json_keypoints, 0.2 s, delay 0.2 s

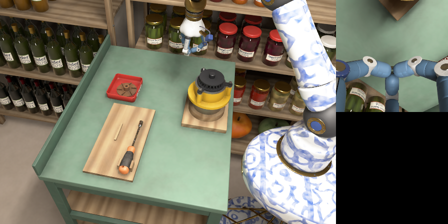R 458 -364 184, 1 -1 -100, 96 28 1, 5, tips 0 -10 132, 9 6 132, -9 5 132. Base. Camera 386 595 879, 10 -67 -73, -98 -18 3
{"arm": {"points": [456.8, -363.4, 303.6, 446.3, -367.9, 183.5, 470.0, -361.0, 183.8], "thumb": [0.0, -10.2, 131.9], "index": [9.1, 5.6, 132.1], "middle": [-8.8, 5.2, 131.9]}, "base": [0.0, 0.0, 0.000]}

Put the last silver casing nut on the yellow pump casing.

{"arm": {"points": [408.0, -308.6, 333.8, 398.5, -309.8, 213.8, 418.4, -308.8, 213.8], "thumb": [0.0, -7.7, 130.5], "index": [5.3, 3.3, 129.6], "middle": [-5.8, 2.2, 129.9]}, "base": [0.1, 0.1, 0.000]}
